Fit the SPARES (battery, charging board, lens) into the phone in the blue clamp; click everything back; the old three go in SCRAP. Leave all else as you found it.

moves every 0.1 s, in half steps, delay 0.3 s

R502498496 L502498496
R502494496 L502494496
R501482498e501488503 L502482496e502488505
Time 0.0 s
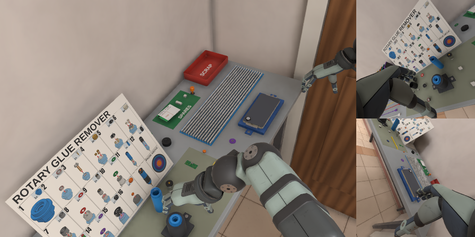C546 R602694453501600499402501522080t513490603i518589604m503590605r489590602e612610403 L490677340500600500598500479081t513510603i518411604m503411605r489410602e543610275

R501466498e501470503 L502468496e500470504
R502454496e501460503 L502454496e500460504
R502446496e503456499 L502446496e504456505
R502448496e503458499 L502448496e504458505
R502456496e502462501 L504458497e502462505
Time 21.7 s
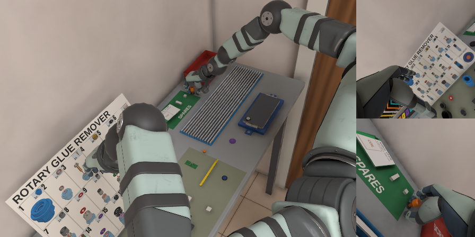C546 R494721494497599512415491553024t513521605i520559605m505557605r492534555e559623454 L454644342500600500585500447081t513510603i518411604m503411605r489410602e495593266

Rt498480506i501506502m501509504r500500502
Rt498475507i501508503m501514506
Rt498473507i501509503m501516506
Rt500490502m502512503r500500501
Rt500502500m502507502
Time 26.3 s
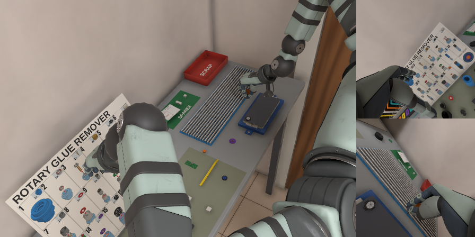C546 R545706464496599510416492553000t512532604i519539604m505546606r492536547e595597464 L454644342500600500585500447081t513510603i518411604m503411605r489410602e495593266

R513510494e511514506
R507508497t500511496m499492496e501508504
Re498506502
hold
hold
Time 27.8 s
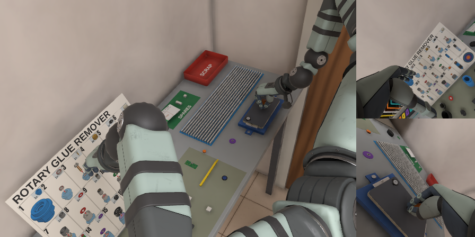C546 R556714458496600508416492553000t512533604i520540605m505546606r492536547e607608469 L454644342500600500585500447081t513510603i518411604m503411605r489410602e495592266

R504514501500500500500t500513495
Rt502514495i498495498m500493497
hold
hold
R504504503t501507498i500498499m500496499
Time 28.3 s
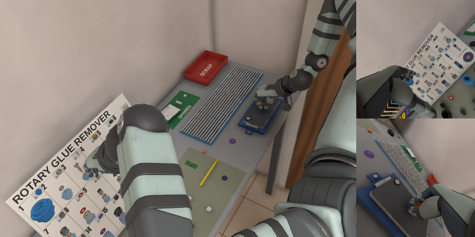C546 R556715458495599509416491553000t512533604i520540605m505545605r492536547e606611469 L454644342500600500585500447081t513510603i518411604m503411605r489410602e494592266

R504498501t501500500i501501500m501500500
R502496500t500499500m500501500
Rt500501500m500500499
Rt500501500
R504496501t500501500i500502501m500500499
R504496501t500497499i500506501m500504500
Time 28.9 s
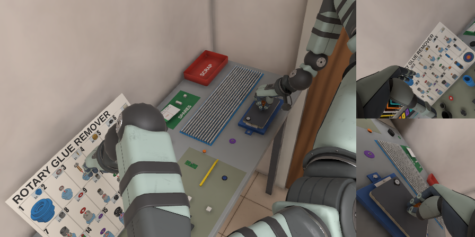C546 R556715458496600509415492553000t512532604i520539604m505546605r492536547e606610469 L453644342500600500585500447081t513510603i518411604m503411605r489410602e494592266

Rt500492499i500514500m500508500r500499503
Rt500487499i500523499m501513500r500499504
Rt500487500i499525496m501512500r500500505
Ri500514499r500499505
Rt501496501i500503501m500503500r500499504
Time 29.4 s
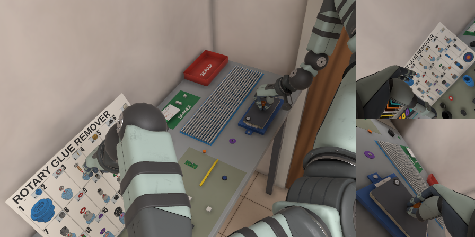C546 R556714458496600508416492553005t512529604i520543606m504551605r492536547e607610469 L454644342500600500585500447081t513510603i518411604m503411605r489410602e495592266

Rt501499500r500499503
hold
Rt500501500r500500501
R502498498
hold
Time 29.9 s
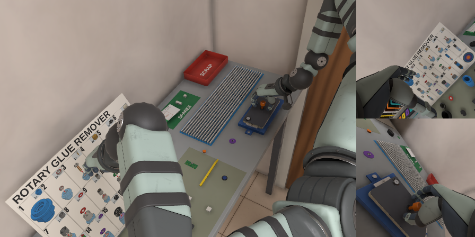C546 R556714458496600508416492553034t512516604i519563605m505562605r492534554e607610469 L454644342500600500585500447081t513510603i518411604m503411605r489410602e495592266

R502498498
hold
R502496498
R502488498
R502480498
R500472498
R500468498
R500478498
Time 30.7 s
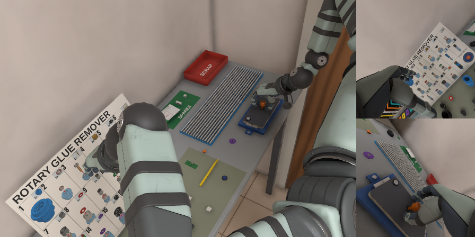C546 R556713458496600508416492553032t513517604i519562605m505562605r492534555e607608469 L454644342500600500585500447081t513510603i518411604m503411605r489410602e495592266

R502492498
hold
hold
R504492503502500500500t500501500i500499500m500499500
R505484505504500499500t500504500i500496500m500496500
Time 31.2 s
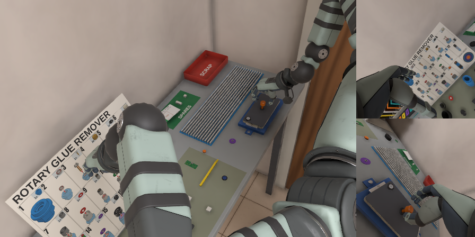C546 R556707458496600508416492553032t513517604i519562605m505562605r492534555e607602467 L454644342500600500585500447081t513510603i518411604m503411605r489410602e495592266

R505482505504500499500
R506484503504500499500t500501500i501500500m501500500
R506490501t500506499i500498500m500498500r500500499
R504494503t500499500i500501500m500501500r500500501
Rt500504499i500497499m500497499r500500499
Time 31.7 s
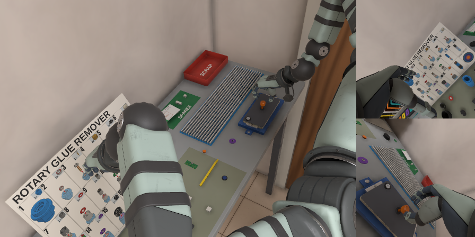C546 R557705459496599511416491553027t513520604i519559605m505559605r492534555e607599466 L454644342500600500585500447081t513510603i518411604m503411605r489410602e495592266

R502498500t500499500i500499500m500499500r500500501
R502498498t500502500
Rt500507499i500497500m500498500r500500499
Rt501512497i499494499m500495498r500500497
Rt500498500i500500501m500500501r500500501
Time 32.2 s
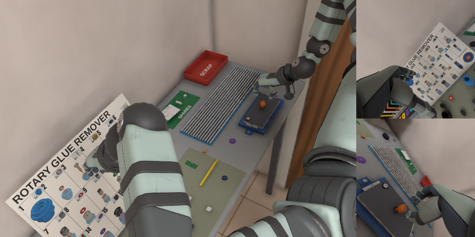C546 R557703460497599512416491553022t513523604i520558605m505558605r492534555e607597465 L454644342500600500585500447081t513510603i518411604m503411605r489410602e495592266

Ri500502501m500501501r500500501
Rt499492502r500500502
R502500498m500501500
R505506497t500498501
R507514497502500498500
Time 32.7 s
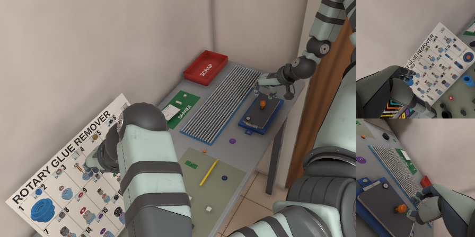C546 R557703460497599512416491553019t513524603i520556606m505556605r492534555e607597465 L454644342500600500585500447081t513510603i518411604m503411605r489410602e495592266

R507516497
R507516497
R505522497
R504528499
R502528498e509536509
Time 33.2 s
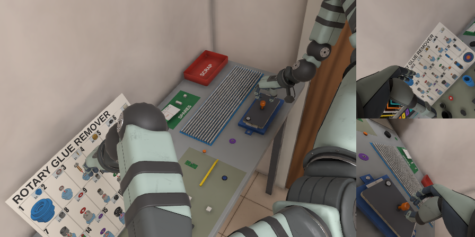C546 R558706459498599513415491553023t512521605i520557606m505557605r492534556e607600466 L454644342500600500585500447081t513510603i518411604m503411605r489410602e495592266

R502524498
R502518498i500500499
R502512498
R502506498
hold
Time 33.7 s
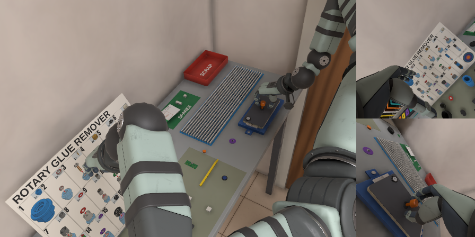C546 R558713459497599512415491552023t512521605i520557606m505557605r492534556e610609469 L454644342500600500585500447081t513510603i518411604m503411605r489410602e495593266

hold
Rt500503500m500499500
Rt500506500i500497501m500495500
hold
Rt500505500i500496500m500495500
Rt500505500i500494500m500495500
Rt500505500i500494500m500495500
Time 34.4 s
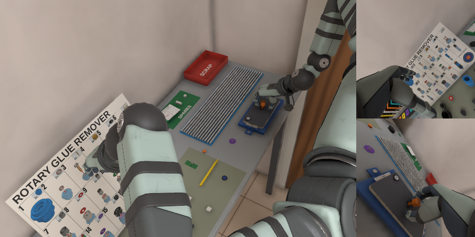C546 R558715459497599512415491553020t513523605i520557605m505556605r492534556e610611469 L454644342500600500585500447081t513510603i518411604m503411605r489410602e495593266

Rt500505500i500494500m500495500
Rt500505500i500499499m500495500
Rt500505500m500495500
Rt500503500i500496499m500499500
Rt500504498i499494499m500499499r500500499
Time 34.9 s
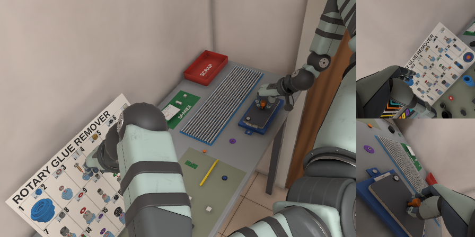C546 R558715459497599512415491553006t513531605i520551606m505548605r492534556e609611469 L454644342500600500585500447081t513510603i518411604m503411605r489410602e495593266

Rt501507497i499492498m500498498r500500497
hold
Rt501507497i498492498
Rt501508497i498492498m499498499r500500498
Rm499497499r500500498
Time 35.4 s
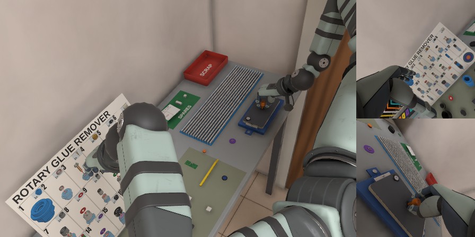C546 R558715459497599512415491553000t513535604i521551606m506544604r492534554e609611469 L454644342500600500585500447081t513510603i518411604m503411605r489410602e495593266

R502506498t501508497i499491497r500500498
R504512499t501510496i498490496m500497498r500500498
R506512499t502511495m500497498r500500498
Rt502512495m500497498r500500498
Rr500501498
Rt503511496
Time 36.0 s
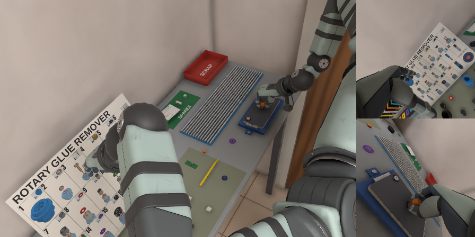C546 R558715459497599513416490553000t512536604i520549606m505543604r492534551e610612469 L454644342500600500585500447081t513510603i518411604m503411605r489410602e495592266

hold
hold
R503464496498498498500r500501499e485448490
R503424496e481400475
R502430498e489414476
R505468497t501510496i499491498m500497499
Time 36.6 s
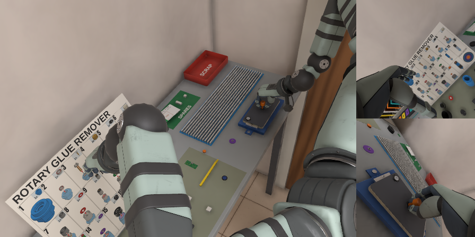C546 R558715459496599513416490553000t512536603i520550605m505543603r492535548e610612469 L454644342500600500585500447081t513510603i518411604m503411605r489410602e495593266

Rt501508497m500498499
Rt501507497i499492498
Rm500498499
hold
hold
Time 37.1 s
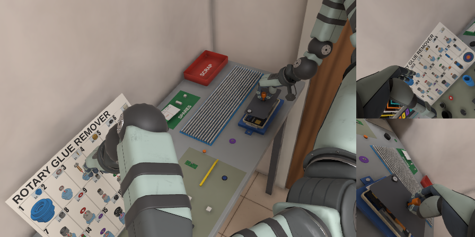C546 R558704459497599512415491552000t513536603i521550606m505543604r492536547e607597465 L454644342500600500585500447081t513510603i518411604m503411605r489410602e495593266

R503498496
hold
hold
R496500514
R488502529500500502500
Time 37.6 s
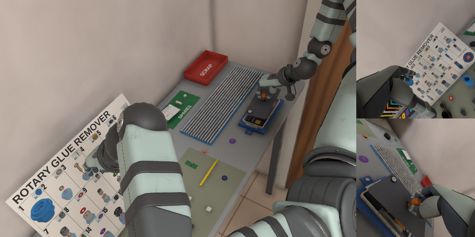C546 R558704459497599512415491552000t513536603i521550606m505543604r492536547e607597465 L454644342500600500585500447081t513510603i518411604m503411605r489410602e495592266

R479506547498500502500
R475508563t502509497
R469508578
R461510591498500502500
R460512595
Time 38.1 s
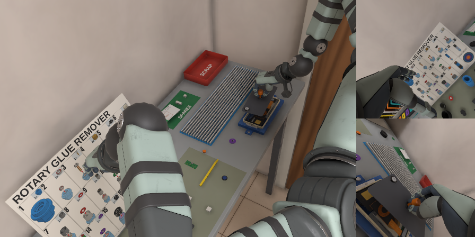C546 R555705465497599511415491552000t513536603i521550606m505543604r492536547e604596465 L454644342500600500585500447081t513510603i518411604m503411605r489410602e495593266

R462512594t503510496i497492497
R466516584500500502500t503511496i497491497m500497499
R470522570t503513495
R481528550
R488530531500500502500t503510496m499498499
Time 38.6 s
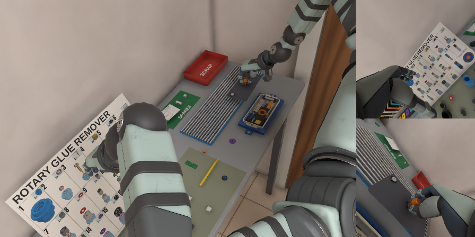C546 R545708489496599509415492553000t513536604i521550606m505543604r492536547e597599465 L454644342500600500585500447081t513510603i518411604m503411605r489410602e495593266

R494526515t502509497i499492497
R499520506500500500500t502508497m500499499
R502514500
R502510498
R502508498
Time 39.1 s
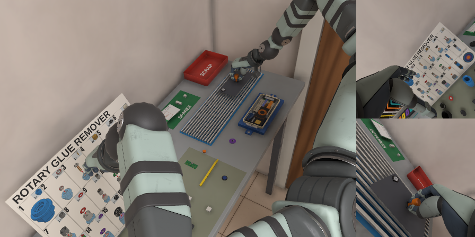C546 R539716502495600508415492553000t513536604i520550606m505543604r492536547e591609467 L454644342500600500585500447081t513510603i518411604m503411605r489410602e495593266

R502508498
Rt503510496i498492498m499497499
Rt503512496
Rt503513495i497491497m499496498
hold
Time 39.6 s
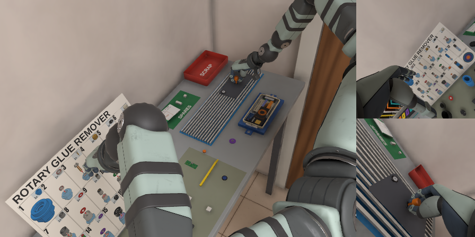C546 R539719502495600509416491553000t513536603i521549605m505543604r492536547e590612468 L454644342500600500585500447081t513510603i518411604m503411605r489410602e495593266

Rt504512495
hold
R504508501502500500500
R506508499508500511500
R511510495515500524500
R513510496518500529500
R515510496520500531500e531556511
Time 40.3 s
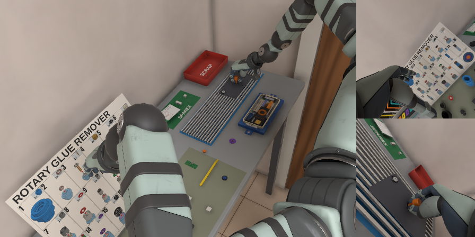C546 R539719502494599509416490553000t512536604i520549605m504542603r492536547e590612468 L454644342500600500585500447081t513510603i518411604m503411605r489410602e495592266

R515512496522500531500e523570505
R515512496518502527500t501510496e512570502
R510508497512502518500
R508506499
R506498499
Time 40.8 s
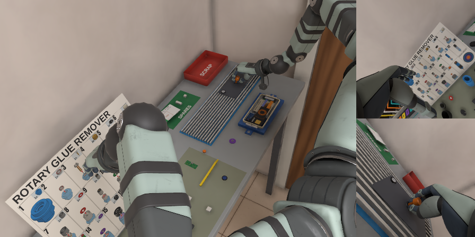C546 R539719502468592525422460548000t513537603i520551606m504542603r492536547e597623470 L454644342500600500585500447081t513510603i518411604m503411605r489410602e494592266

R504492499499500496500
R500484502492500487500
R496478501485500476500t502507498i499492498m501500500
R492476499482498471500t502508497
R492478499480500469500t502510496m500499499
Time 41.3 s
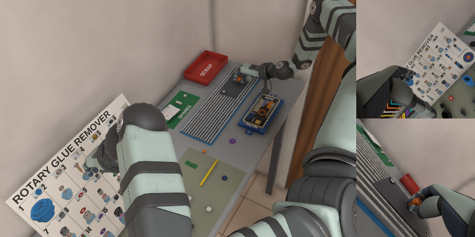C546 R540719502462588529425453547000t512537603i520550606m504542603r492536547e599627470 L454644342500600500585500447081t513510603i518411604m503411605r489410602e495593266

R493480503480500469500t502512495i498491497m500497498
R495484503482500471500
R498490502489500480500t502508497i499493498m500499500
Rt502507497
Rt502508497
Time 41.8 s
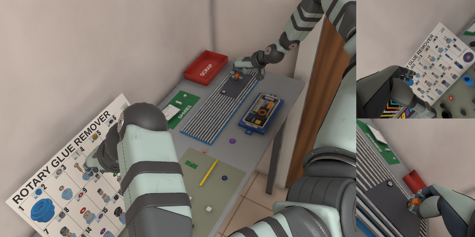C546 R539714502487598514416482552000t513536603i520550606m505543603r492536547e595610468 L454644342500600500585500447081t513510603i518411604m503411605r489410602e495593266

R502498498500500500500
hold
hold
hold
hold
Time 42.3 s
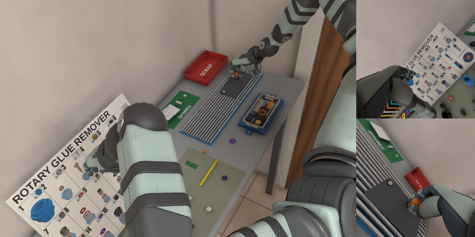C546 R539713502496600509415492553000t513536603i521550606m505543604r492536547e592606467 L454644342500600500585500447081t513510603i518411604m503411605r489410602e495593266

R500498498
hold
R500498498
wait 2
R503488492500500502500
R507478483
R513478464
R520484444
R527490427498500502500
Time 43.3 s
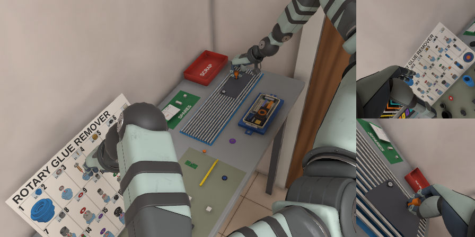C546 R539711501495600508415491553000t513536603i521550606m505543604r492536547e592605467 L454644342500600500585500447081t513510603i518411604m503411605r489410602e495593266

R530496415
R531500410e522496501
R531500410500500502500e522500503
R533500412e518506503
R533500414e518512505
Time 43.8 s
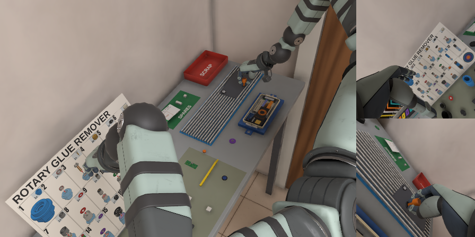C546 R545708483494600508415491553000t513536603i521550606m505543604r492536547e597599465 L454644342500600500585500447081t513510603i518411604m503411605r489410602e495593266

R529500425t503509497
R523502439
R516504456500500502500
R512506471
R508506485
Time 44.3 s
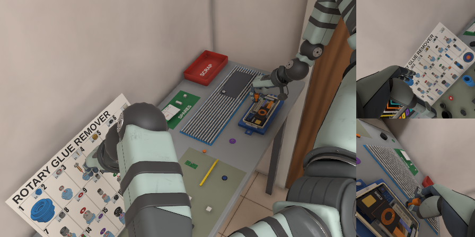C546 R553708461493599508416490553000t513536604i521550606m505543604r492536547e603601467 L454644342500600500585500447081t513510603i518411604m503411605r489410602e495592266

R505506493
hold
R502500498
hold
hold
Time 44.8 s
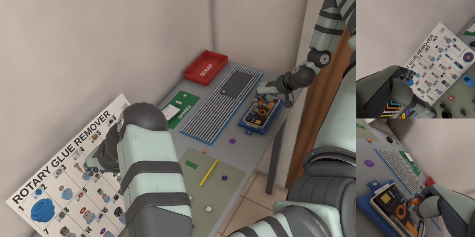C546 R555710455492599507416489553000t513536604i521550606m505543604r492536547e607607468 L454644342500600500585500447081t513510603i518411604m503411605r489410602e495592266

hold
hold
hold
R502500498i498492497
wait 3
R504510499
R504520499
R502520500500502502500
R502516500
R504512499500500500500
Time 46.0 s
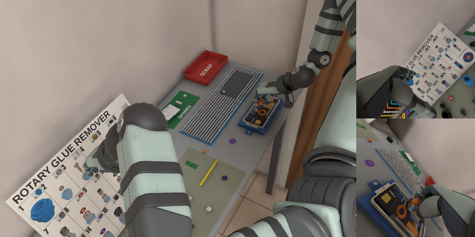C546 R555710455492599507416489552000t513536604i521550606m505543604r492536547e607608469 L454644342500600500585500447081t513510603i518411604m503411605r489410602e495592266

R502510498
R500510498
R502510500
Rt504511496m500498499
Rt505512495i498491497m500497498
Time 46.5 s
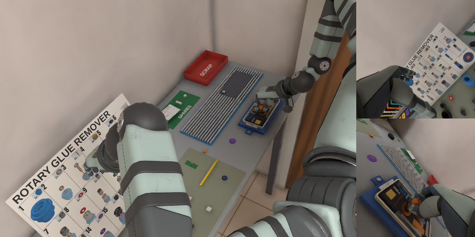C546 R555715455492599507416489553000t513536604i521550606m505543604r492536547e607614470 L454644342500600500585500447081t513510603i518411604m503411605r489410602e495592266

Rt505513495
hold
Rm500498499
hold
R502508500t503510496i498493498m500499499
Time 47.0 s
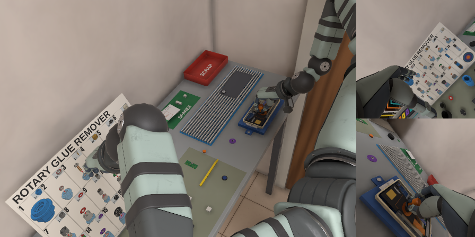C546 R555715455491599507416489553000t513536604i521549606m505542603r492536547e607614470 L454644342500600500585500447081t513510603i518411604m503411605r489410602e494592267

R502504500t501503499i499498500m500499500
R502498498t500499500i500501500m500501500
hold
R502498498t500499500i500501500m500501500
Ri500501500m500501500
Rt500497500i500503500m500503500
Rt500492500i500506499m500509500r500499502
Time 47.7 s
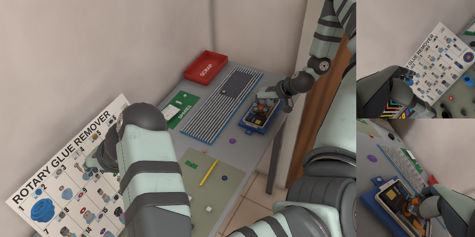C546 R555715455492599507416489553000t513534604i521551606m505543603r492536547e607613470 L454644342500600500585500447081t513510603i518411604m503411605r489410602e495592267

Ri499505499m500511501r500499504
Ri499502500m500507502r500499505
Rt500497500i499499500r500499505
Rt500497501i500499500m500502501r500499504
R502498498r500499503
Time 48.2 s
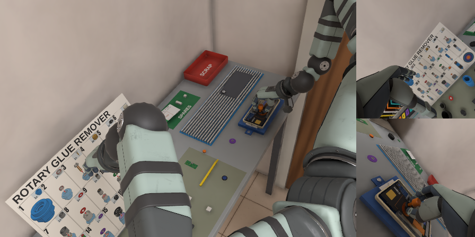C546 R555715455492599507416489553014t513528604i520556605m505552604r492535550e607613470 L454644342500600500585500447081t513510603i518411604m503411605r489410602e495592266

R500498498505500495500r500500502
R498498498510500489500t500499500
R498498498507500491500
R500500498
hold
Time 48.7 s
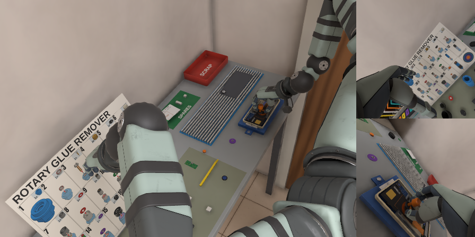C546 R555715455495599510416490553018t513524605i520555605m505555605r492534555e606613469 L454644342500600500585500447081t513510603i518411604m503411605r489410602e495592266

hold
hold
R502500498
Rt500502500i500499500m500498500
Rt500505500i500496500m500495500
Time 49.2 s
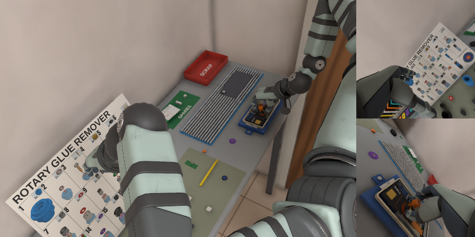C546 R555715455497599512415492553019t513524605i520555605m505555605r492534555e602611469 L454644342500600500585500447081t513510603i518411604m503411605r489410602e495592266

Rm500495500
Rt500505500i500496500m500495500
Rt500505500i500495500m500495500
Rt500505500m500495500
Rt500505500i500495500m500495500
Rt500505500i499500500m500495500
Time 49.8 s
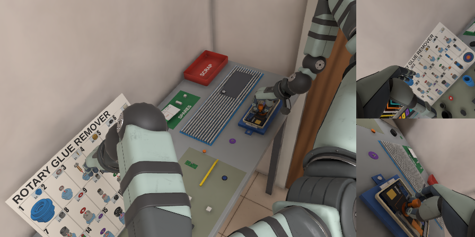C546 R555715455497599512415492553009t513529605i520551605m505549605r492534555e602611469 L454644342500600500585500447081t513510603i518411604m503411605r489410602e495592266

Rt500502499i499498499m500499499
Rt501506497i499496498m500498498r500500499
Rt501510495i499492497m500497497r500500497
Rt501506498i499494499m500498499
Rt500504499i499496499m500499500
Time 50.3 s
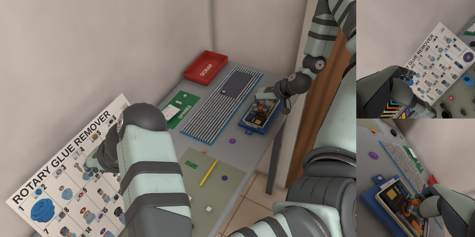C546 R555715455497599512415492553001t513533605i520550606m505544605r492534555e602611469 L454644342500600500585500447081t513510603i518411604m503411605r489410602e495592266

Rr500500498
R502504498t501506498i499495498m500499499r500500498
R502510498t501507497m500498499r500500498e504514503
R504510499t501506498m500499499r500500498e504512503
Rt502508498r500500498
R504508499500500498500t502508497i499495498m500498499r500501498
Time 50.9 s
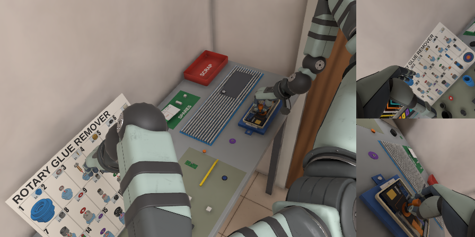C546 R555715455497599512415491553000t512534604i520549605m505543604r492534552e602612469 L454644342500600500585500447081t513510603i518411604m503411605r489410602e495592266

Rt502510496i499494498m499497498r500501498
Rt502511496i498493498m499496498
Rr500501499
R504504499
R504476501
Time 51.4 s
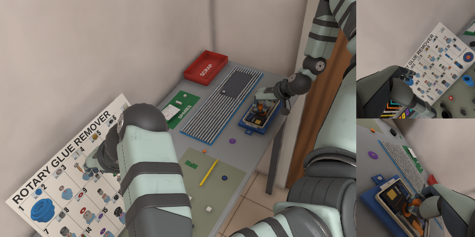C546 R555715455497599512416491553000t512535604i520548605m505542603r492535548e603613469 L454644342500600500585500447081t513510603i518411604m503411605r489410602e495592266

R502450500r500501499
R503454496i499490496
R505478495t502506498i499493497m500498499
Ri499493498
hold
hold
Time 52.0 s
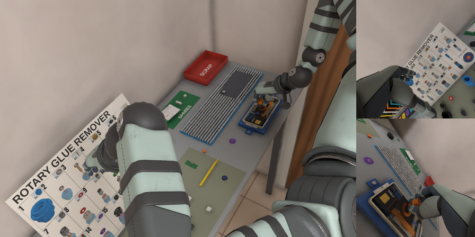C546 R555708455497599512416491553000t512535604i520549606m504542604r492536547e604604468 L454644342500600500585500447081t513510603i518411604m503411605r489410602e495592266

hold
R488498500500500502500
R471498502
R453502503498500502500
R434502507
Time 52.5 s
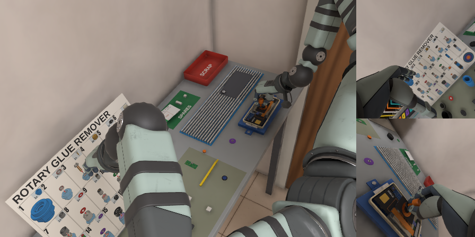C546 R555708455498599512416492553000t512535604i521549606m504542604r492537547e604603467 L454644342500600500585500447081t513510603i518411604m503411605r489410602e495592266

R418502508
R406502509498500502500
R404502508
R407504511498500502500
R416510510498500502500
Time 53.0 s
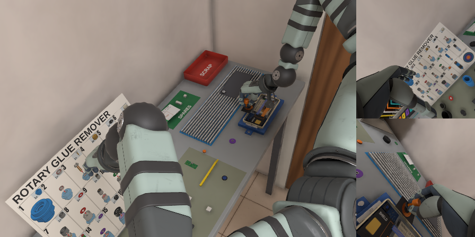C546 R540709457497599511416491553000t512535604i521548606m504542604r492537547e585599463 L454644342500600500585500447081t513510603i518411604m503411605r489410602e495592266

R430518508
R450526507498500502500
R469530506
R486526502
R496520499
